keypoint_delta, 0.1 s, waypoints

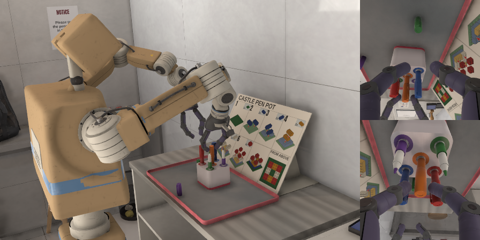R 80 493 1344, -18 91 37, -89 1 -45, 21, tips 0 -19 146, 0 19 147. L 29 482 1481, 24 91 -33, 80 0 59, 25, tips 0 21 146, 0 -20 147. Base. Camera 1439, -2 27 96, 100 7 0

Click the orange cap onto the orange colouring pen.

R500478499504499504496499500t500500500i500500500 L500500501503501501497500495t500501500 B500500500
